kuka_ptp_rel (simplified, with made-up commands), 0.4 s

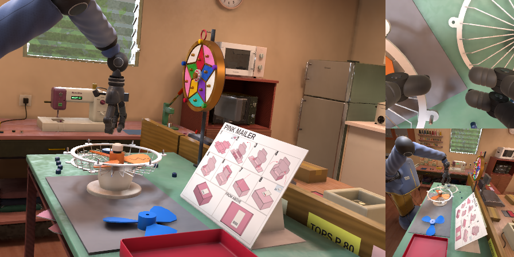R joints 128 11 -109 103 -70 33 110, 672 102 1029, 1 0 -100, 30 95 0, 41, tips 0 -33 159, 15 31 160, -15 30 160. Torso joints 533. Base. Camera 639 -1498 1333, 20 97 -16, 98 -19 10

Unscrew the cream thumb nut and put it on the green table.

PTP_REL {A1 3.16, A2 8.19, A3 -3.06, A4 4.44, A5 -0.79, A6 0.63, A7 24.52}
GRIP(39.9)
